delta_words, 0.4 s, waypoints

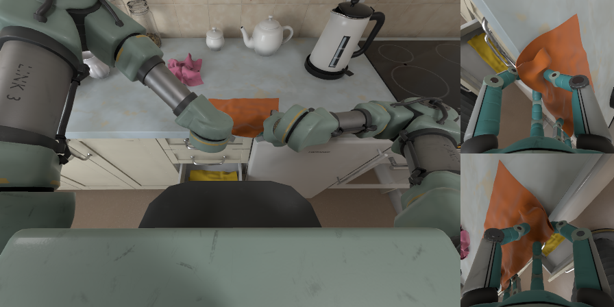R 135 458 353, 0 80 60, 1 60 -80, 34, tips 0 -22 147, 23 13 147, -24 14 147. L -40 459 353, 0 80 60, -1 -60 80, 31, tips 0 21 147, 22 -13 147, -21 -12 147. Base. Head 0 60. Camera 1386, 0 87 50, 100 0 0

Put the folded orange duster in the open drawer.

R down 2 near 2 close 14t500508500i494496500m506497500 L right 1 down 2 near 3 close 17t500490500i493505500m508505500 B500500500
